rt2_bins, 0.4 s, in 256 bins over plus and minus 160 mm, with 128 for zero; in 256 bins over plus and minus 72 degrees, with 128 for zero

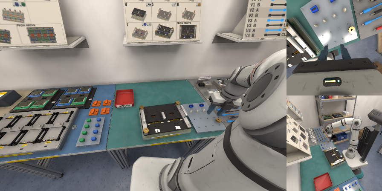R 343 -210 127, 0 1 -100, -16 -99 -1, 40. Base. Camera 6 155 549, 73 4 -68, 6 -100 0

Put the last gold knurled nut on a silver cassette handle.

0 142 74 97 128 128 158 161 128 128 128
